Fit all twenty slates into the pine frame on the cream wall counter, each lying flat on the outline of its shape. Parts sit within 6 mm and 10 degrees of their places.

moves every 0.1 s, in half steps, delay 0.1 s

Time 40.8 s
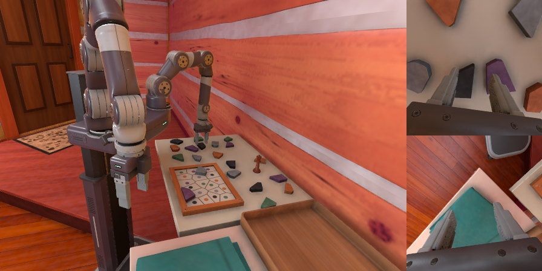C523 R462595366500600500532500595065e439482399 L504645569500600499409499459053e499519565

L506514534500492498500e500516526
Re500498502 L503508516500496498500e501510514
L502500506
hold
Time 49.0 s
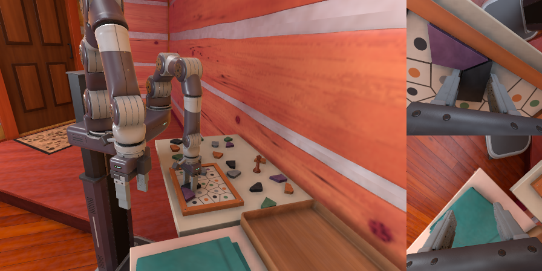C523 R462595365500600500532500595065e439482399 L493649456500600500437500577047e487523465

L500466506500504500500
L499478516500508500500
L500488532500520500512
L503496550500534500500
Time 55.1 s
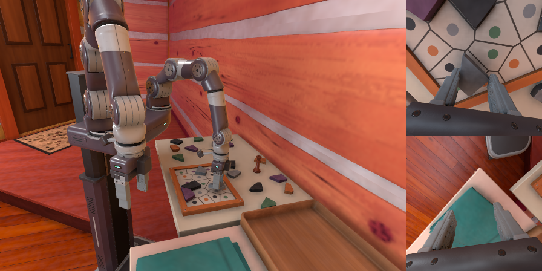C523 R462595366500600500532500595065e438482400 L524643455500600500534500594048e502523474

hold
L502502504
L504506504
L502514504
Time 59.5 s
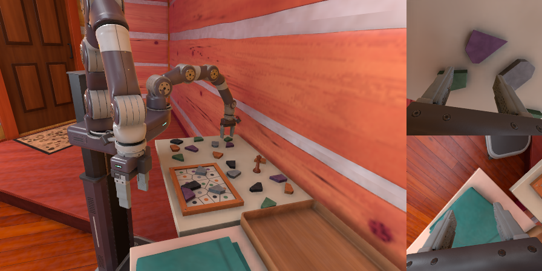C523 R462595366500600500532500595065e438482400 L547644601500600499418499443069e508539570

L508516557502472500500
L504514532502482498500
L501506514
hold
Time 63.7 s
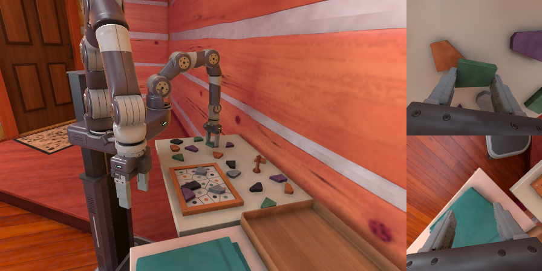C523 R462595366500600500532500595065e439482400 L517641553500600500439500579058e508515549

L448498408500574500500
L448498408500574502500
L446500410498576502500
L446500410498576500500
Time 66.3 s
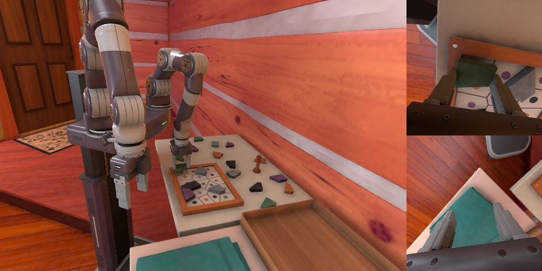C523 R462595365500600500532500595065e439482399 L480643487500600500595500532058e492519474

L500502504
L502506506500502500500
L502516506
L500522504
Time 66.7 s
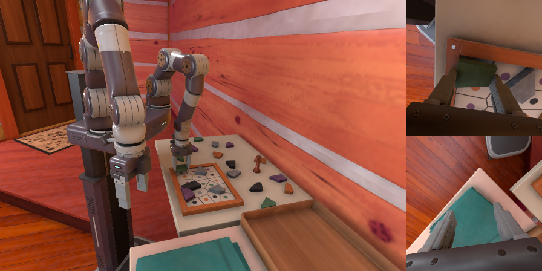C523 R462595365500600500532500595065e439482399 L480645487500600500595500531058e493520475

L498520502
L498514502
hold
hold
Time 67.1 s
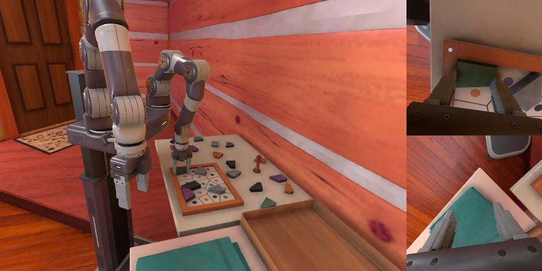C523 R462595365500600500532500595065e439482399 L480649488500600500595500531058e494525474

hold
L500500502498500500510
L500500502498500500505
hold
hold
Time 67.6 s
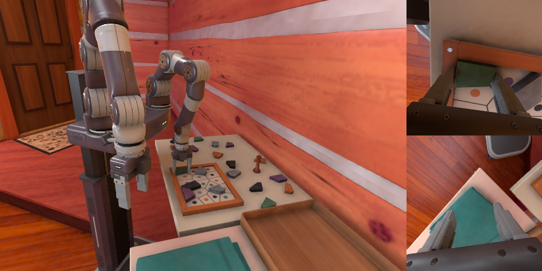C523 R462595365500600500532500595065e439482399 L480649488500600500595500531063e494526474

L498490502
L498472502
L502466506500498500500
L507478516500494500500
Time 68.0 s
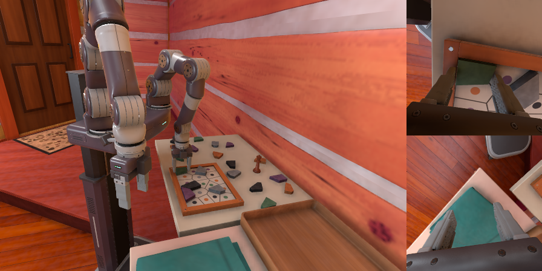C523 R462595365500600500532500595065e439482399 L480646488500600500595500531063e493522475

L516490535500488500525
L526496556500480500500
L535498576500472500500
L542500593500464500500
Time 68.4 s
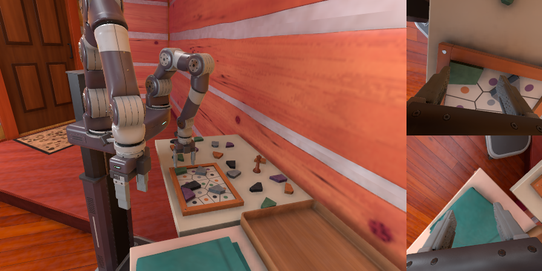C523 R462595365500600500532500595065e439482399 L485643497500600499591500542088e504520491

L539500601502460498500
L534500598502460498500
L526498592502458500500
L518498587502458500500
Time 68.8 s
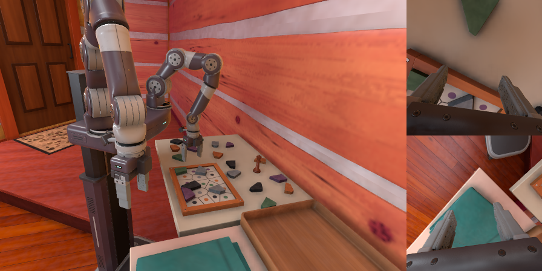C523 R462595366500600500532500595065e439482399 L493643518500600499574501567088e511519521

L513500581502458498500
L505500576502458498500
L497498572502460500500
L492498568502460500500
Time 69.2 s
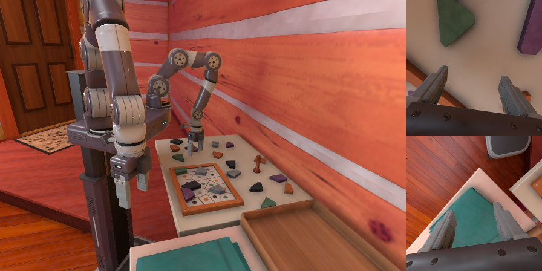C523 R462595366500600500532500595065e439482399 L495643533500600499552501585088e509518538

L484500561502458500500
L474500554502458500500
L467500550502458500500
L459500547502460502500
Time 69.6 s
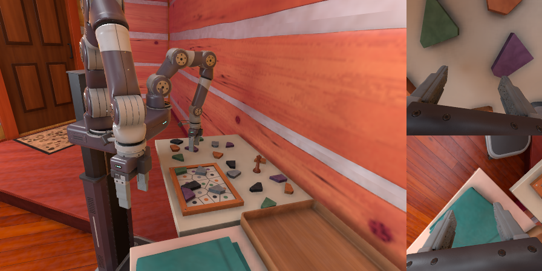C523 R462595366500600500532500595065e439482399 L491643548501600499520501598088e500518557

L451498541502460502500
L445498536502458500500
L438500532500458500500
Re500500502 L430500527500458500500e434508562
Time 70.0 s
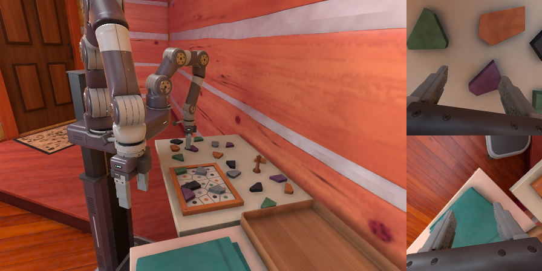C523 R462595366500600500532500595065e439482399 L480643557501600500489501599088e488518570

L429504519502462502500
L435512514502466502500
L447516509500474502500
L462516503500484502500
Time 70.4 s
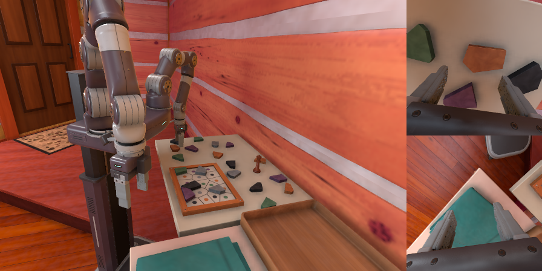C523 R462595366500600500532500595065e439482399 L466645561501600499462501593088e473522581

L478512501502490500500
hold
hold
hold
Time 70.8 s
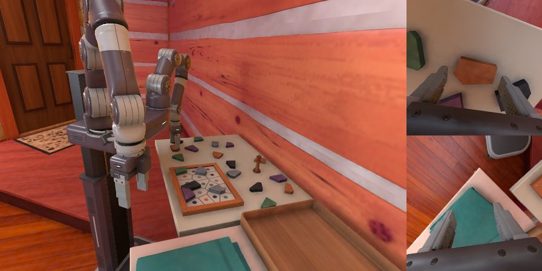C523 R462595366500600500532500595065e439482399 L462647562501600500456500590088e469525583

hold
hold
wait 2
L498508498
L496520498
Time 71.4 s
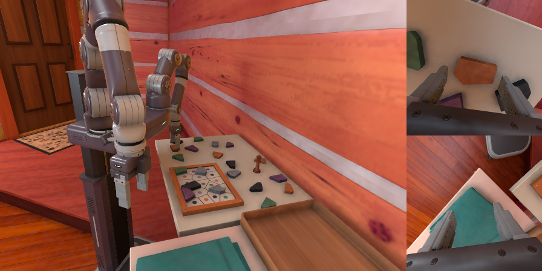C523 R462595366500600500532500595065e439482399 L462647562501600500456500590088e469525583

L498524500
L498520500
L500512500
hold
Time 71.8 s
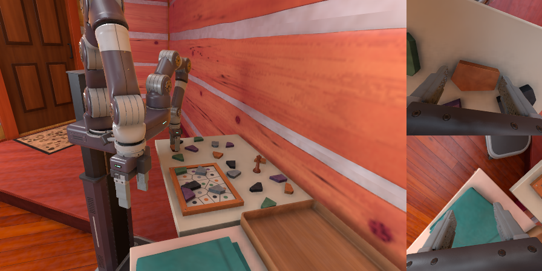C523 R462595366500600500532500595065e439482399 L462652561500600500456500590088e469530584

hold
L500498500500500500481
hold
hold
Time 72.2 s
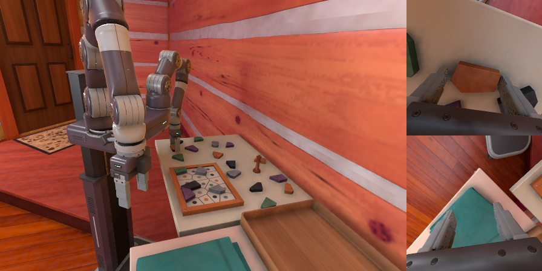C523 R462595366500600500532500595065e439482399 L462652561500600500456500590079e470531584

hold
L498496500
L498478500
L500458500
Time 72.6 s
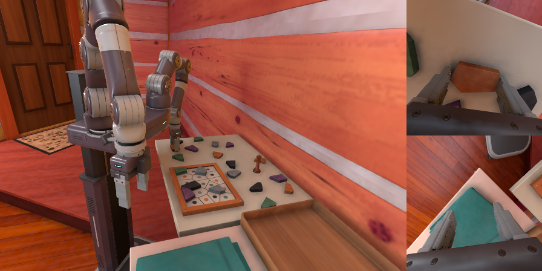C523 R462595366500600500532500595065e439482399 L462651561500600500456500590077e469528584

L508456497500498500500
L518462495500494500500
L535470492500486500500
L551478487498480500500
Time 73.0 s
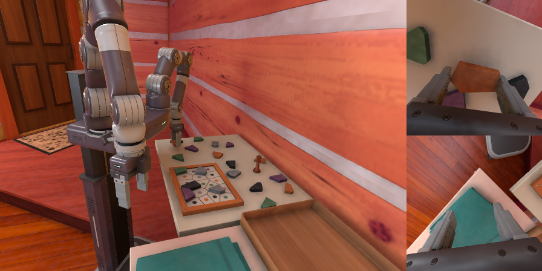C523 R462595366500600500532500595065e439482399 L465643561500600500453500588077e472520580

L563488480498474500500
L570496473500470500500
L570500469500468500500
L565500462498468498500
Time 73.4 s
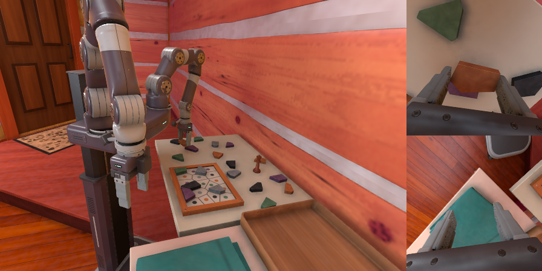C523 R462595366500600500532500595065e439482399 L481641555499600501433499575077e492516566

L557500458498466498500
L549498455498466498500
L541498451500468498500
L536500446500468500500
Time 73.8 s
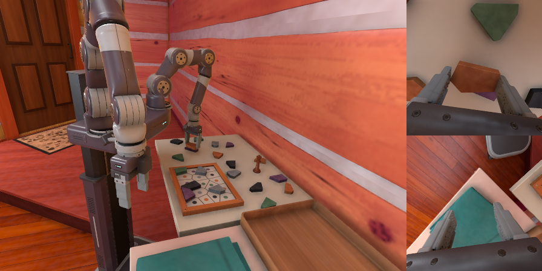C523 R462595366500600500532500595065e439482399 L493641545500600501417499555077e504515550

L528500442498466500500
L522498439498466498500
L514498435498468498500
L509500428498468500500
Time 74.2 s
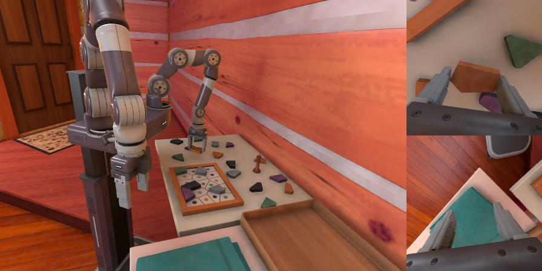C523 R462595366500600500532500595065e439482399 L498641533500600501406500535077e509515538

L501500424498466500500
L495498420498466498500
L488498415498468498500
L480500412498468500500
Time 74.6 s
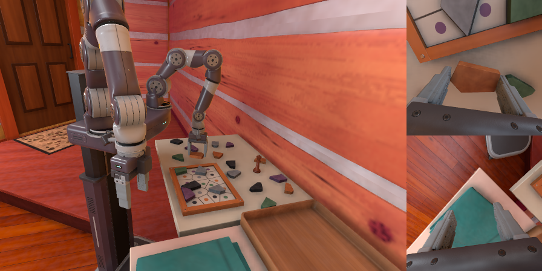C523 R462595366500600500532500595065e439482399 L498641516500600501401500511077e511515517

L474500408498466500500
L468498404498466500500
L464498405498470502500
L462500411498472502500
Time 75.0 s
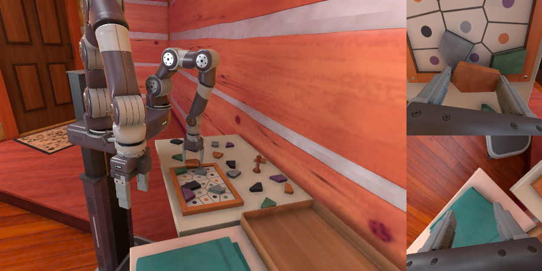C523 R462595366500600500532500595065e439482399 L492641495501600501401501485077e504515491

L467506428498478500500
L473510448498484500500
L482510467498488502500
L489508483498494502500
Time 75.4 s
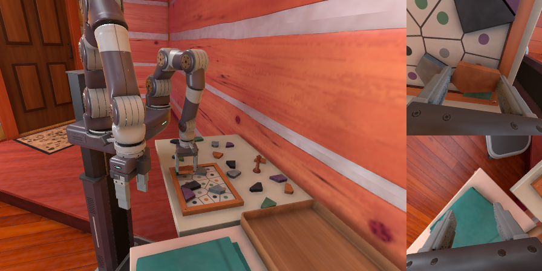C523 R462595365500600500532500595065e439482399 L485642479500600501405500469077e491516473

L496506496498498500500
hold
hold
hold
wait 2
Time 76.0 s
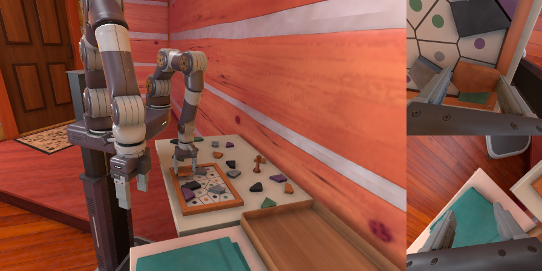C523 R462595365500600500532500595065e439482399 L485643478500600500405500469077e491517472

L498498504
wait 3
L500500504
L500506504
L500514504
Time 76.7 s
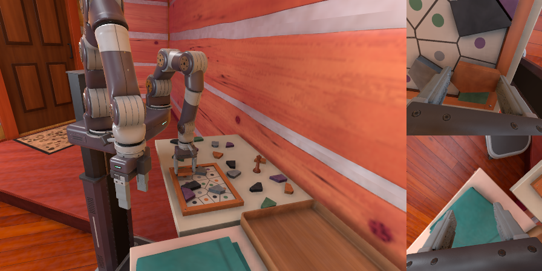C523 R462595365500600500532500595065e439482399 L485644479500600500405500469077e491518472

L500522504
L500520502
L498514502
L498506502
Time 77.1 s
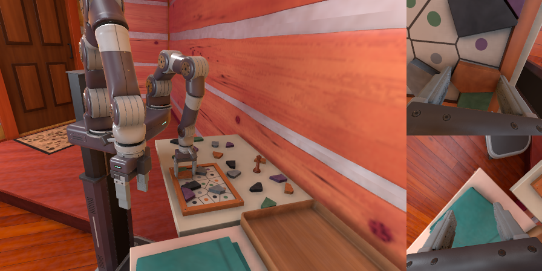C523 R462595365500600500532500595065e439482399 L485649479500600500405500469077e492523471

hold
hold
L498500504500500500510
L500500502500500500505
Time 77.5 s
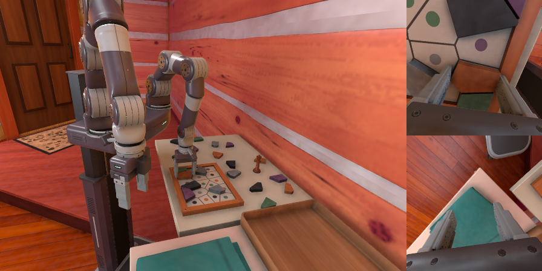C523 R462595365500600500532500595065e439482399 L485649479500600500405500469080e492523471

L500500502
hold
L498488504
L498470502
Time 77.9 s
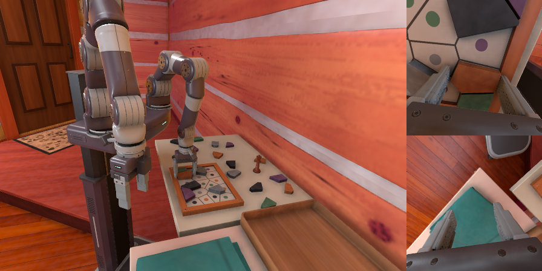C523 R462595365500600500532500595065e439482399 L485649479500600500405500469082e492523471

L502466506498504500500
L505478512500510500500
L514490525500522500481
L525496542500538500500
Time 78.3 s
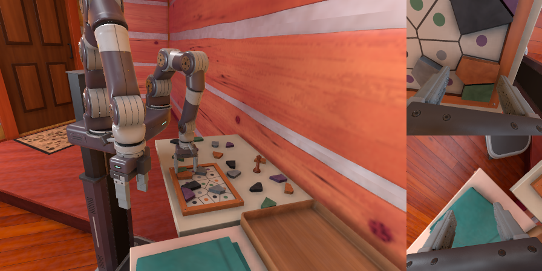C523 R462595365500600500532500595065e439482399 L487643482500600500403500478082e493517475

L536498559500556500500
L543498573500570500500
L549500581500576500500
L549500583500580498500
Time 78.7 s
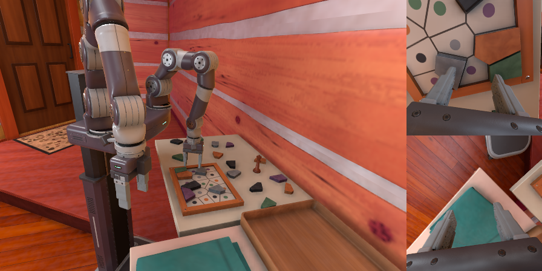C523 R462595365500600500532500595065e439482399 L495643494500600499402500520063e502517487

L549500583500580498500
L551500584502580498500
L551498584502580498500
L551498582502580498500
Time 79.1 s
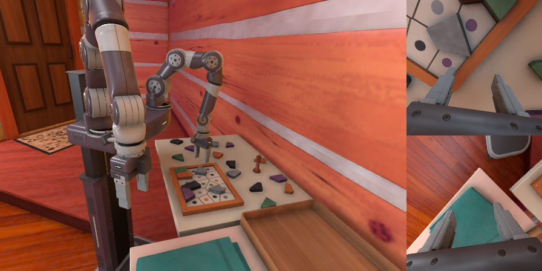C523 R462595366500600500532500595065e439482399 L506643512500600499432501573063e511517510

L551500582502580498500
L551500582502580500500
L551498584502580500500
L553498582502580498500e494504560
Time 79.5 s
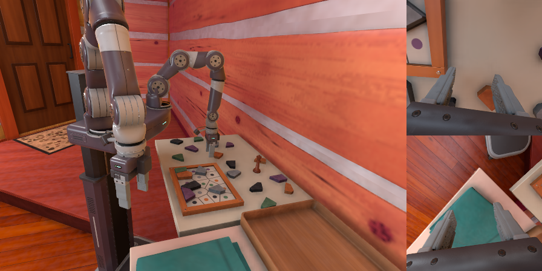C523 R462595366500600500532500595065e439482399 L519643533500600499494501600063e513517532

Re498504502 L553498582502580500500e484512553
L555496582500580500500e485512551
L553496584500580498500e495514550
Re500500502 L551498584500580498500e499520546
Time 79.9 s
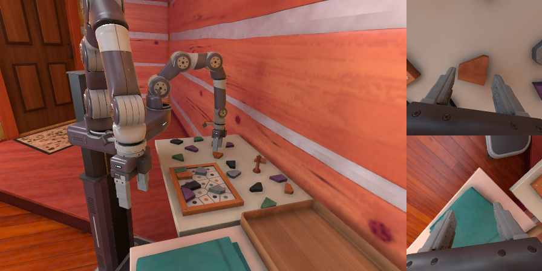C523 R462595366500600500532500595065e438482400 L529643548500600499546501589063e511519541

L551498582502580500500
L551498582502580498500
L551500582502580498500
L551500582502580500500
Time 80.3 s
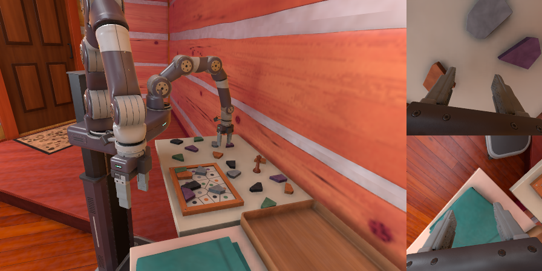C523 R462595366500600500532500595065e438482400 L540643566500600499589500545063e511524551

L545502575502574500500
L540510567500564498500
L531516550500548498500
L520516531502532498500
